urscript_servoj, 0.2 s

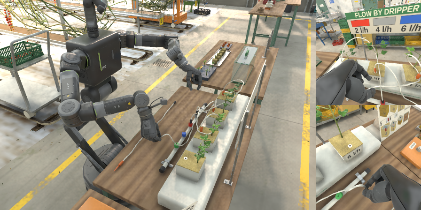R joints 65 48 -65 96 55 -86 118, 547 -253 149, 16 49 -86, 38 -83 -40, 0, tips 15 38 125, 16 54 126, 6 45 64, -10 42 57, -22 41 52. L joints 85 33 -80 98 45 -78 107, 590 87 263, 24 -40 -88, -85 -52 0, 11, tips 15 -28 125, 15 -65 126, 6 -44 74, -10 -41 66, -21 -39 60. Torso joints 335. Base. Camera 953 -1012 917, -40 73 -56, 88 47 -1
servoj([1.1425, 0.8402, -1.1330, 1.6710, 0.9590, -1.5004, 2.0602]) # right
rq_move(255) # right
set_thumb([0.015, 0.038, 0.125]) # right
set_index([0.016, 0.054, 0.126]) # right
set_middle([0.006, 0.045, 0.064]) # right
set_ring([-0.010, 0.042, 0.057]) # right
set_little([-0.022, 0.041, 0.052]) # right
servoj([1.4836, 0.5778, -1.3931, 1.7187, 0.7915, -1.3536, 1.8728]) # left
rq_move(225) # left
set_thumb([0.015, -0.028, 0.125]) # left
set_index([0.015, -0.065, 0.126]) # left
set_middle([0.006, -0.044, 0.074]) # left
set_ring([-0.010, -0.041, 0.066]) # left
set_little([-0.021, -0.039, 0.060]) # left
set_torso([0.335])
set_base([0.000, 0.000, 0.0000])

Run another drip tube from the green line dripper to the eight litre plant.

servoj([1.1424, 0.8627, -1.1401, 1.7745, 0.8608, -1.4138, 2.0746]) # right
set_thumb([0.016, 0.049, 0.122]) # right
set_index([0.018, 0.043, 0.122]) # right
set_middle([0.007, 0.045, 0.064]) # right
set_ring([-0.011, 0.043, 0.057]) # right
set_little([-0.021, 0.041, 0.052]) # right
servoj([1.4812, 0.5775, -1.3943, 1.7176, 0.7895, -1.3517, 1.8734]) # left
set_thumb([0.015, -0.029, 0.124]) # left
set_index([0.015, -0.065, 0.125]) # left
set_torso([0.336])
set_base([0.000, 0.000, -0.0001])
